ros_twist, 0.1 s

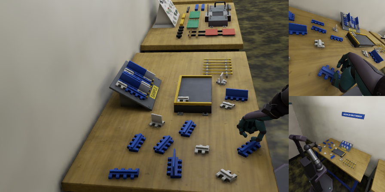R 395 412 40, 14 16 -98, 76 -65 0, 7, tips 18 31 107, 18 63 108, 6 44 74, -10 40 66, -21 39 60. Base. Camera 528 1477 766, 20 -87 -45, -98 -18 -8

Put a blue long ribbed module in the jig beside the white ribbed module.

twist: {linear: {x: 0.000, y: 0.000, z: 0.000}, angular: {x: 0.00, y: 0.00, z: 0.00}}
gripper: {position: 0.007}
thumb: {thumb_x: 0.000, thumb_y: 0.000, thumb_z: 0.000}
index: {index_x: 0.000, index_y: 0.000, index_z: 0.000}
middle: {middle_x: 0.000, middle_y: 0.000, middle_z: 0.000}
ring: {ring_x: 0.000, ring_y: 0.000, ring_z: 0.000}
little: {little_x: 0.000, little_y: 0.000, little_z: 0.000}
cmd_vel: {linear: {x: 0.000, y: 0.000}, angular: {z: 0.00}}
